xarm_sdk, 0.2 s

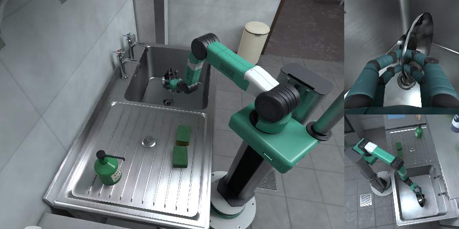R 71 -679 192, -1 -86 -52, -99 9 -14, 0, tips 19 -4 146, 18 9 146, -18 7 145, -18 -5 145. Camera 691 207 1139, -38 -52 -76, -81 58 1
arm.set_servo_cartesian([70.8, -678.8, 191.7, -165.3, -57.7, -107.6])
arm.set_gripper_position(0)
arm.move_thumb(18.7, -3.9, 145.5)
arm.move_index(18.4, 8.7, 146.0)
arm.move_middle(-18.4, 7.5, 145.3)
arm.move_ring(-18.4, -5.4, 145.2)

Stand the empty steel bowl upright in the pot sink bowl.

arm.set_servo_cartesian([66.5, -683.0, 189.7, -178.9, -58.6, -91.6])
arm.set_gripper_position(2)
arm.move_thumb(18.4, 15.6, 134.1)
arm.move_index(18.4, -25.6, 122.5)
arm.move_middle(-18.4, -24.2, 124.5)
arm.move_ring(-18.4, 22.9, 128.1)
